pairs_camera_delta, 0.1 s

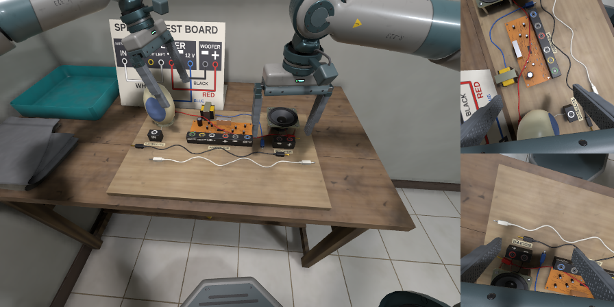R 133 -60 506, 0 65 76, -100 4 -3, 128. L -163 -189 582, 29 68 68, -27 73 -62, 128. Camera 1289, 0 -65 -76

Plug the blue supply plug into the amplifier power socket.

R: position x=+0 y=+0 z=+0 | L: position x=-6 y=+0 z=+2 rotation rx=+0.5 ry=-1.2 rz=+1.7
